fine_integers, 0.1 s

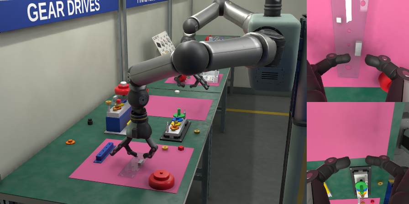R 426 -250 136, 0 0 -100, -100 0 0, 24, tips 0 -22 129, 23 102 129, 0 20 130, -23 103 129. L 487 358 35, -1 0 -100, -100 5 1, 23, tips 0 21 129, 23 -101 130, 0 -20 130, -23 -103 129. Base. Camera 115 1469 642, 26 -91 -32, -96 -27 -1
42578,-24993,13596,22168,-22255,18,2426,0,-2190,12863,2303,10214,12947,0,2006,13048,-2303,10270,12886,48743,35756,3465,21562,-22760,-20,2333,0,2120,12926,2303,-10141,13032,0,-1983,13040,-2303,-10261,12923,0,0,0

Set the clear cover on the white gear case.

42599,-24976,13591,22166,-22253,18,2432,0,-2217,12867,2303,10280,12925,0,2017,13040,-2303,10278,12877,48757,35682,1773,21508,-22896,29,2333,0,2098,12918,2303,-10301,12878,0,-2035,13043,-2303,-10216,12937,-4,-4,2
